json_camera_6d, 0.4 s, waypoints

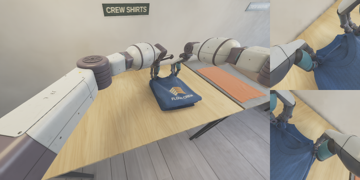R 380 -145 845, 12 89 44, -37 -37 85, 0, tips 23 52 152, 30 72 155, 6 66 151. L 177 -108 812, 4 90 43, 13 42 -90, 0, tips 21 -51 151, 30 -71 154, 6 -70 153. Base. Head -5 45. Camera 588, 0 -71 -71
{"right": {"position": [0.380, -0.145, 0.845], "rotation": [-0.922, 0.265, -0.283, -0.369, -0.375, 0.851], "gripper": 0.000, "thumb": [0.023, 0.052, 0.152], "index": [0.030, 0.072, 0.155], "middle": [0.006, 0.066, 0.151]}, "left": {"position": [0.177, -0.108, 0.812], "rotation": [0.990, -0.095, 0.103, 0.134, 0.417, -0.899], "gripper": 0.000, "thumb": [0.021, -0.051, 0.151], "index": [0.030, -0.071, 0.154], "middle": [0.006, -0.070, 0.153]}, "base": [0.000, 0.000, 0.000], "head": [-0.089, 0.786]}

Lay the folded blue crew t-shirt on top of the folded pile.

{"right": {"position": [0.380, -0.147, 0.845], "rotation": [-0.921, 0.271, -0.279, -0.379, -0.457, 0.805], "gripper": 0.004, "thumb": [0.021, 0.045, 0.154], "index": [0.030, 0.071, 0.155], "middle": [0.006, 0.072, 0.155]}, "left": {"position": [0.176, -0.108, 0.812], "rotation": [0.990, -0.098, 0.102, 0.137, 0.497, -0.857], "gripper": 0.000, "thumb": [0.022, -0.051, 0.151], "index": [0.030, -0.069, 0.153], "middle": [0.006, -0.071, 0.153]}, "base": [0.000, 0.000, 0.000], "head": [-0.089, 0.785]}
